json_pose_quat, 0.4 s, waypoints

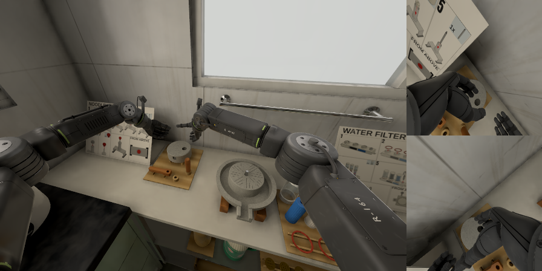R 668 137 197, 30 87 -40, 44 -50 -75, 81, tips 13 -10 103, 18 89 104, 3 90 105, -11 90 102, -24 88 86. L 672 225 196, 21 -89 -40, -48 -45 75, 32, tips 13 -17 105, 18 -61 105, 4 -62 105, -11 -62 102, -23 -64 92. Base. Camera 143 9 546, 81 7 -58, 8 -100 0
{"right": {"position": [0.668, 0.137, 0.197], "rotation": [0.486, -0.828, -0.120, -0.252], "gripper": 0.081, "thumb": [0.013, -0.010, 0.103], "index": [0.018, 0.089, 0.104], "middle": [0.003, 0.090, 0.105], "ring": [-0.011, 0.090, 0.102], "little": [-0.024, 0.088, 0.086]}, "left": {"position": [0.672, 0.225, 0.196], "rotation": [0.501, 0.821, -0.158, 0.225], "gripper": 0.032, "thumb": [0.013, -0.017, 0.105], "index": [0.018, -0.061, 0.105], "middle": [0.004, -0.062, 0.105], "ring": [-0.011, -0.062, 0.102], "little": [-0.023, -0.064, 0.092]}, "base": [0.000, 0.000, 0.000]}

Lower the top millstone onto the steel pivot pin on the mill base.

{"right": {"rotation": [0.490, -0.827, -0.124, -0.248]}, "left": {"position": [0.672, 0.225, 0.195], "rotation": [0.500, 0.821, -0.161, 0.224], "gripper": 0.041, "thumb": [0.041, -0.034, 0.100], "index": [0.022, -0.093, 0.100], "middle": [0.004, -0.084, 0.107], "ring": [-0.012, -0.075, 0.103], "little": [-0.025, -0.069, 0.091]}, "base": [0.001, 0.000, 0.000]}
